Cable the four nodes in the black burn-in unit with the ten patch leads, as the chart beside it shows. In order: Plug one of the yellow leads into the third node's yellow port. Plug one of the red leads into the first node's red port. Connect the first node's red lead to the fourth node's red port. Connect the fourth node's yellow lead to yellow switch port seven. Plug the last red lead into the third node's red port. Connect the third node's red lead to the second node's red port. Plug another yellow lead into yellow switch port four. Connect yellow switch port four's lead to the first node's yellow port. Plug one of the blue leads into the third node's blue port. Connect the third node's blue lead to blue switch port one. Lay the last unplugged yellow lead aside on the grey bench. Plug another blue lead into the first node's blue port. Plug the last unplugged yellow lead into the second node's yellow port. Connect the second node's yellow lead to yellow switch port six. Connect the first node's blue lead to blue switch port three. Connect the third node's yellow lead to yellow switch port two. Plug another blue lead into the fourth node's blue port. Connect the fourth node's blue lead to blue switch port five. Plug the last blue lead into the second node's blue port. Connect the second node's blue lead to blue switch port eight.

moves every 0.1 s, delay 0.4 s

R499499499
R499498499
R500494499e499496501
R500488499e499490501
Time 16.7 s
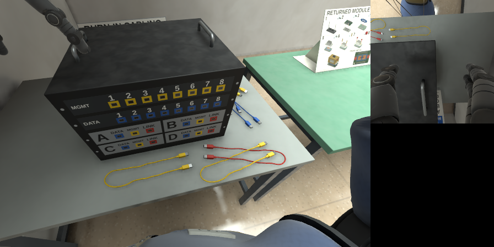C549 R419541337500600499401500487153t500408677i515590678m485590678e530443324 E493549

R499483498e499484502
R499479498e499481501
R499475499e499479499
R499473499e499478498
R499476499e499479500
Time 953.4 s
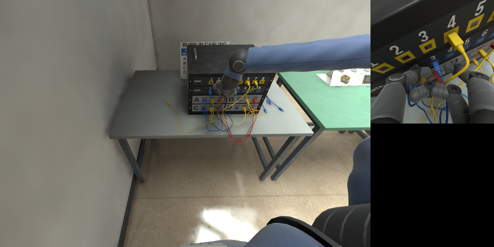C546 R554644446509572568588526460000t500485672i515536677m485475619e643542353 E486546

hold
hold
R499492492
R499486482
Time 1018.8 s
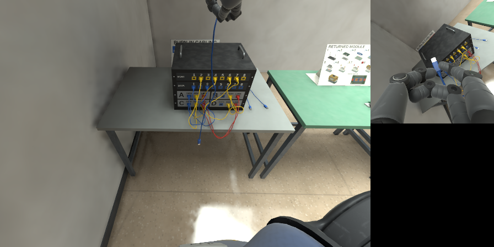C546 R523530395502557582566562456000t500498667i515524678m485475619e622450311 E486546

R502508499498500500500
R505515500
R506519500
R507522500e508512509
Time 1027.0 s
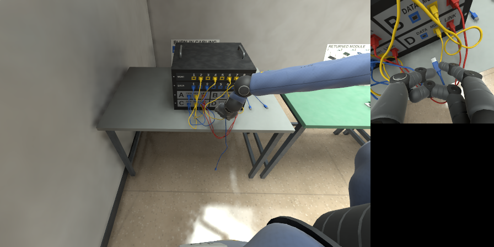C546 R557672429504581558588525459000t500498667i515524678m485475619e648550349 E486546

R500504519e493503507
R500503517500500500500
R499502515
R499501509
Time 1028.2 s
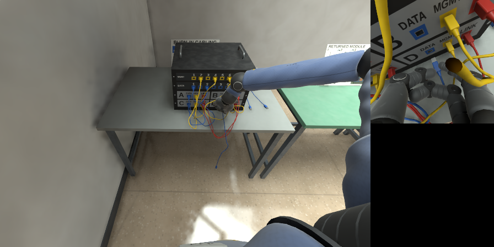C546 R558679449503582557588525459000t500498667i515524678m485475619e641552356 E486546

hold
hold
hold
hold
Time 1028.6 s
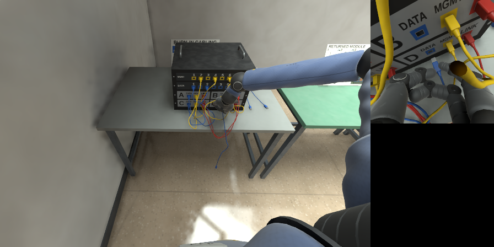C546 R557679449503582557588525459000t500498667i515524678m485475619e640552356 E486546

R499497505500499501500
R500496510
R500497507
hold
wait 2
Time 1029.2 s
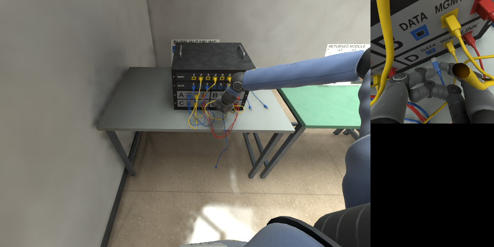C546 R557679449503582557588525459000t500498667i515524678m485475619e640552356 E486546

hold
hold
hold
hold
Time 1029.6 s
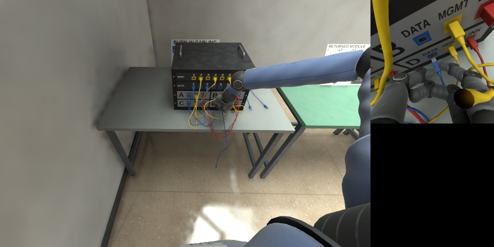C546 R557678452502582557588526460000t500498667i515524678m485475619e640552356 E486546

R500498501
R500498502
R500498502501501500500
R500498502
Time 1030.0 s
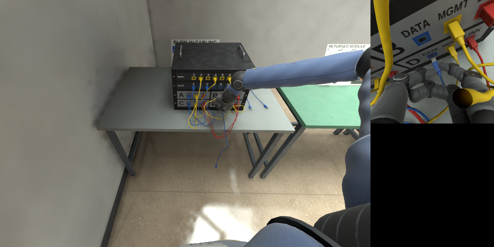C546 R557678452502582557588526460000t500498667i515524678m485475619e640552356 E486546

R499498502
R499498502
R499499501
R500498501500500501500
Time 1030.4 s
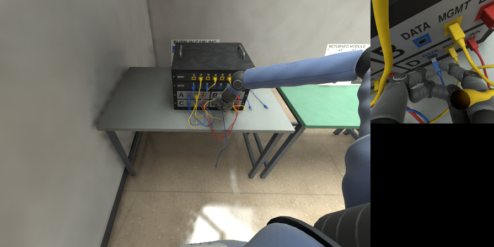C546 R558678453502582557588526460000t500498667i515524678m485475619e640552356 E486546

R500498501500500502500
R500498502500500502500
R500499502500500500500
R499499501500500497500
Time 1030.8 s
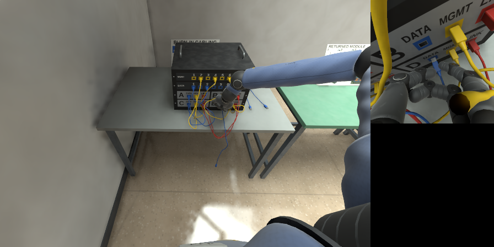C546 R558679454502582558588526459000t500498667i515524678m485475619e639553356 E486546

R498499500500500496500
R498499501500500495500
R499499501
hold
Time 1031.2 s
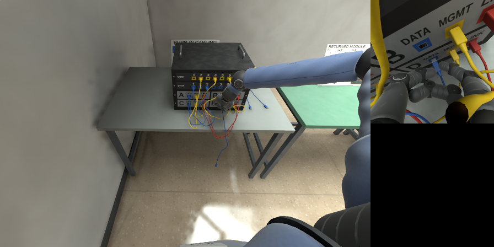C546 R558678455501582558587528459000t500498667i515524678m485475619e640553356 E486546

R501498501501500501500
R501498501501500503500
R500498501500500503500
hold
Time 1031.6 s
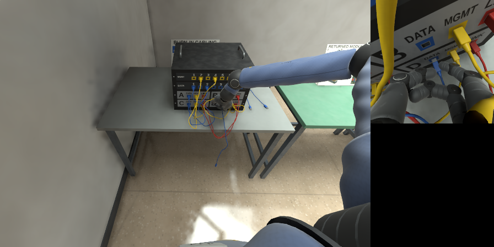C546 R558679455505582557589523459000t500498667i515524678m485475619e637552359 E486546

hold
R499499504
R499498506
hold
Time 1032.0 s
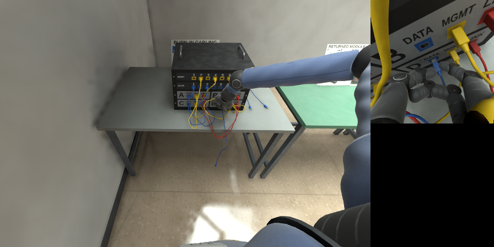C546 R558679456503582558588525459000t500498667i515524678m485475619e639553357 E486546

R499498503
hold
hold
R499499504
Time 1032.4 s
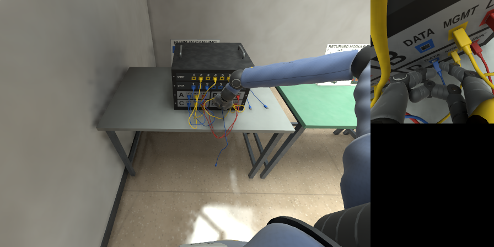C546 R558679457503582557588526459000t500499667i515525678m485475619e638553358 E486546

R498498506
hold
hold
hold
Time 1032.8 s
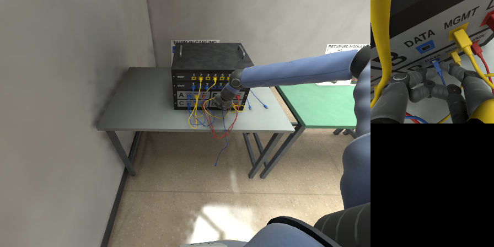C546 R557678457503582557588525459000t500499666i515525678m485475619e638553358 E486546

R499499501
hold
hold
R499499499
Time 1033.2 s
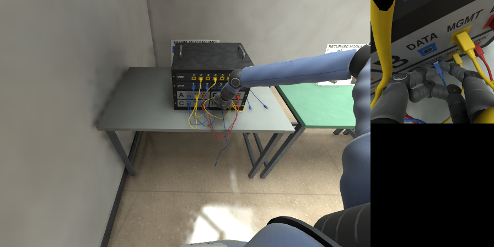C546 R557678458503582558588526459000t500500666i515526678m485475619e637553358 E486546

R499499496
hold
hold
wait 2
Rt500483506i500502500
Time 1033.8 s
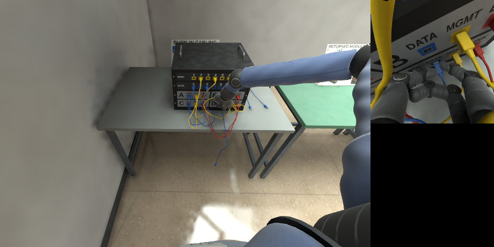C546 R557678458503582558588526459000t500500666i515526678m485475619e638553358 E486546

Rt500487502i500503500
Rt500489500i500504500
Rt500489500i500504500
Rt500495501i500501500
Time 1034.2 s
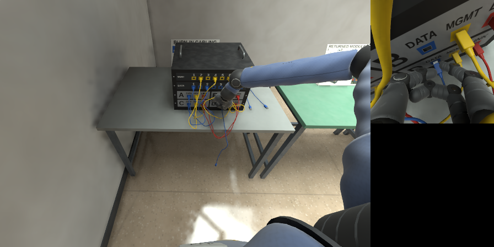C546 R557678457503582558588526459000t500500666i515526678m485475619e638553358 E486546

Rt500498501i500498500
Rt500502500
Rt500502500
hold
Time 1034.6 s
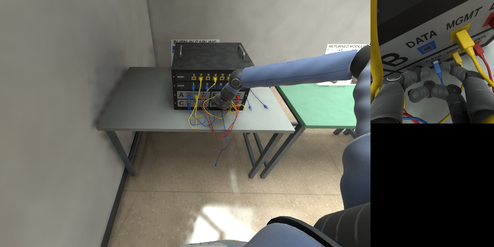C546 R557678457503582558588526460000t500486668i515529678m485475619e638553358 E486546

Rt500501500
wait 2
R500499497504503500500
R500500495508506501500
R500501494510508501500
R500500495510508500500
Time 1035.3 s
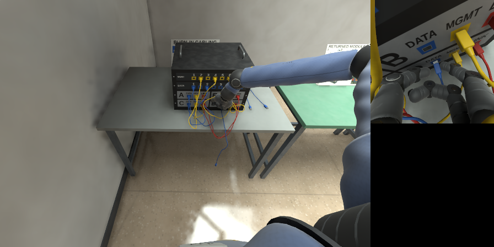C546 R557678457503582558588526460000t500485669i515527678m485475619e638553358 E486546

R499500495510508500500
R499501494510508501500
R499501494510507501500
R500500495509507500500
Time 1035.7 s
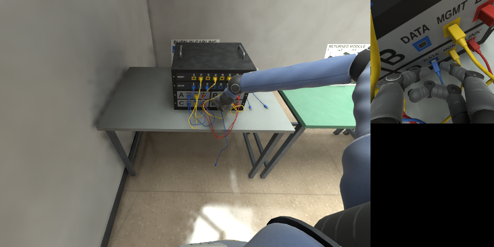C546 R557679456507575566584531455000t500485669i515527678m485475619e638555357 E486546

R500499496506505500500
hold
hold
R499499499
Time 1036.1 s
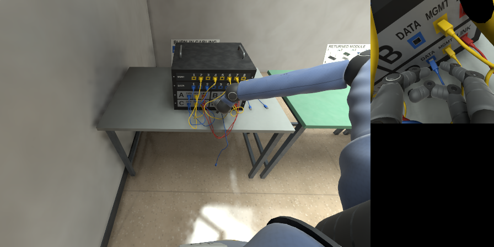C546 R558680454514566574578539451000t500485669i515527678m485475619e637560358 E486546

hold
hold
Rt500508499i500494500
Rt500516496i500481493
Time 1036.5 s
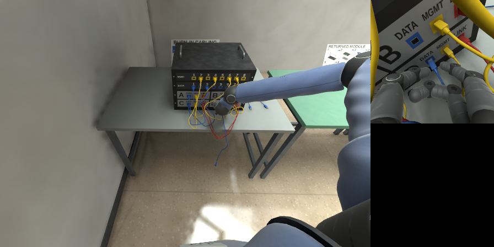C546 R558680454516563576576540450000t500485669i515527678m485475619e637561359 E486546

Ri500481493
Rt500511496i500482492
Rt500518490
Rt500521488
Rt500521488
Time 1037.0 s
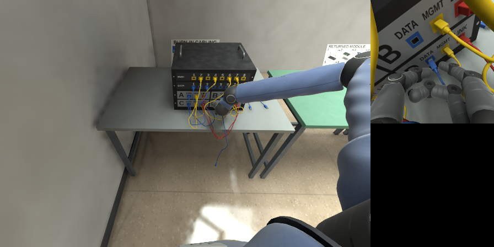C546 R558680454516563576577540450000t500492668i515521677m485475619e636562359 E486546

Rt500521488
Rt500521488i500479492
hold
hold
